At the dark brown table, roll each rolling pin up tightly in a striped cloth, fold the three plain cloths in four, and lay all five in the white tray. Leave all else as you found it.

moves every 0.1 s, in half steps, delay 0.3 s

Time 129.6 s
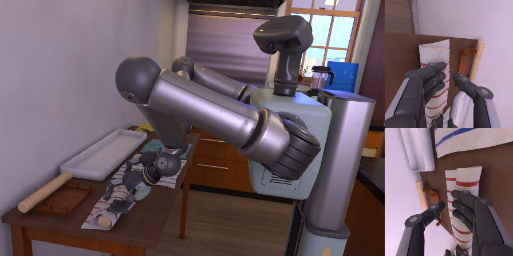C516 R452618484425566511565575491013t500484645i523514646m500514647r477514646e495517526 L446620441425566511435425509013t500517645i523486646m500486646r477486646e476516391

R484506502501500504500 L484504502501500504500
R481506504i500507502 L482504502501500504500m500496501
R482508502499500504500r500507502 L480504501501500504500
R481510504499500506500 L480506501i500494501m500495501r500495501
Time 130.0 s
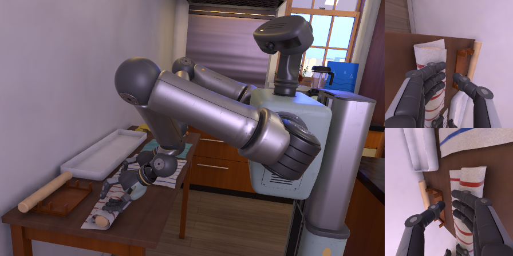C516 R448617484424564511563577491014t500484645i523514647m500515647r477515646e496518527 L443619442423563511437423509013t500517645i523486647m500486647r477486646e476517391

R482510502 L482506502499500504500
R482510502501500504500 L482506502499500504500i500494501e493520491
R482510502m500506502r500507503 L480506501499500504500e490530481
R482510502501500506500e495524507 L480508499501500506500
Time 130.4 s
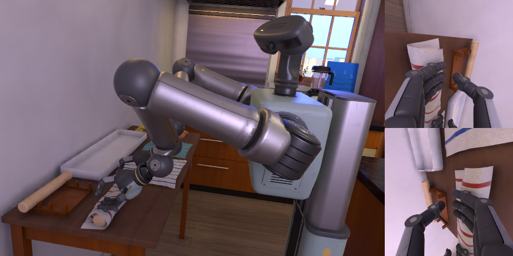C516 R444617485422562511561579491013t500484645i523515647m500515646r477515646e496518529 L439619443422562511439421508013t500517645i523486647m500486647r477486646e475518390

R484510502r500507502e494532513 L482508500501500506500r500494502
R486512502499500504500e495528509 L484510500499500504500m500494502
R484512502501500506500e496520503 L482510500499500504500e493522491
R486510500i500505501m500505501e496520501 L484510498501500506500e490532485
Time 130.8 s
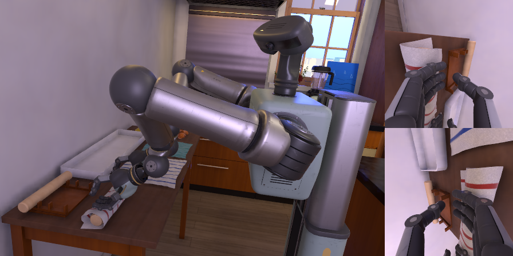C516 R440617486420559511559580492014t500484645i523516647m500515647r477515648e496521531 L435618443420559511441419508013t500517645i523486646m500486647r477486646e474521387

R486510500501500504500r500506501e495522507 L484512498i500493502m500495501e494528485
R488510500e497522508 L486510498499500504500e493526489
Re497518504 L494510497e495520495
R502508498500500502500i500504500m500504500r500506500 Le498510500
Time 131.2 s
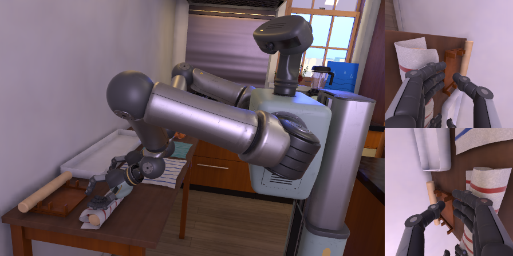C516 R436617486419557512556582492015t500484645i523516647m500516647r477515648e495524533 L430619444419557511443418507014t500517645i523486646m500485647r477485647e473524384

Lr500496500
Lm500496500
R502510498i500504501m500504501r500506501
Ri500503501m500503501 L501506496r500496500
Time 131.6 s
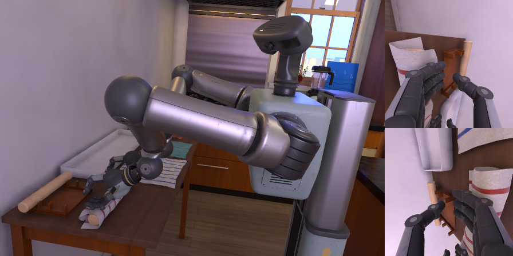C516 R435617486418556511556583492014t500484645i523516647m500516647r477515647e496525534 L430619444418557511444418508014t500517645i523485647m500484647r477484647e473526383

L503502496
Rr500505501 L504500497r500497501
L508502497
L512502498i500497500m500498500
Ri500503501m500503500 L515502496r500499500
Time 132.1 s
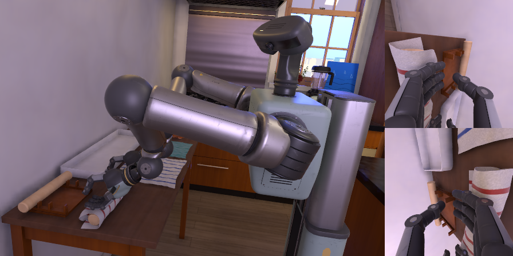C516 R435617486418557511556582492015t500484645i523516647m500516647r477515646e496525534 L430618444418557511444418508016t500517645i523483647m500483647r477483646e473525383

L514502498i500498500m500499500r500500501
Rm500502500 L514502498r500501500
L514502498i500498501m500499501
Rm500503501 L514504498m500499501
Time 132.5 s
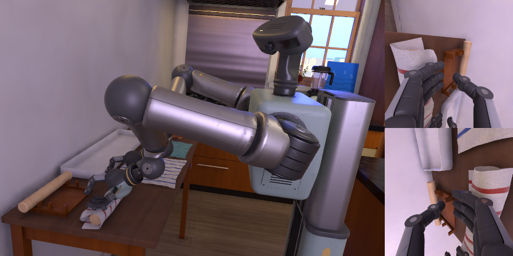C516 R435617486418557511556582492014t500484645i523515647m500515647r477515646e496525534 L431618443418556511444417508015t500517645i523483647m500483646r477483647e473525384

L514504498i500498501m500499501
Ri500503500 L514504498
L514506500
L514506500
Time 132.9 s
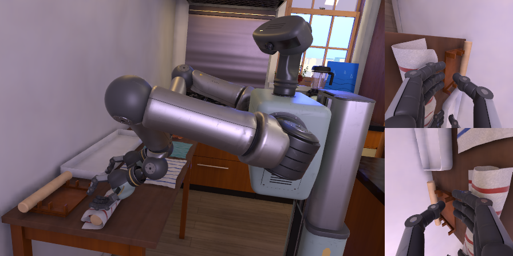C516 R435617486418557511556582492014t500484645i523515647m500515646r477515646e496525534 L434618443418556511445417508014t500517645i523485647m500485647r477485647e473526385

Rr500505502 L514506498r500498500
L514506498
L514506498
Ri500504501 L514506498i500495500
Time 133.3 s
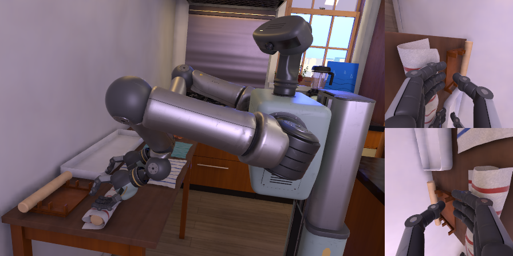C516 R435617486418557511556582492014t500484645i523515646m500515646r477515646e496525534 L436618443418556511445417508013t500517645i523486647m500486647r477486647e473526386

R502508500 Lm500497500r500498500
Rm500503501
Rr500504500 Li500496501
Lm500497501r500498501
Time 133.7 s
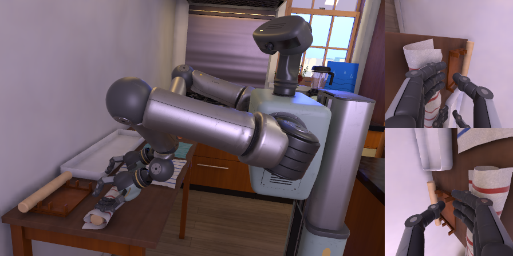C516 R435617486418557511556582492014t500484645i523514646m500515646r477515647e496525534 L439619442418556511444417508013t500517645i523485646m500485647r477485646e473527388

L504502501i500496502
Ri500504502m500502501 L504504501
L502504500m500498501r500499501
R498508502 L496504501
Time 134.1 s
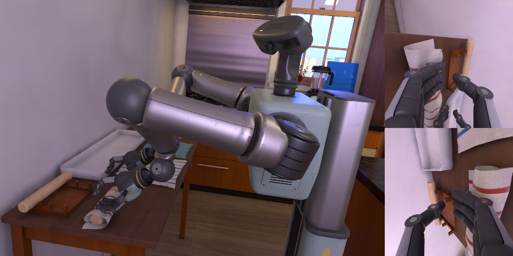C516 R435617486418557511556582492014t500484645i523515646m500515647r477515647e496525534 L439619442418556511445417508014t500517645i523485646m500485646r477484646e473527388

R492508503501500504500 L488502502502500502500
R486510502501500506500 L484502502
R484510502i500503500e497518506 L484502502
R486508502501500504500e498524512 L481502504500500502500
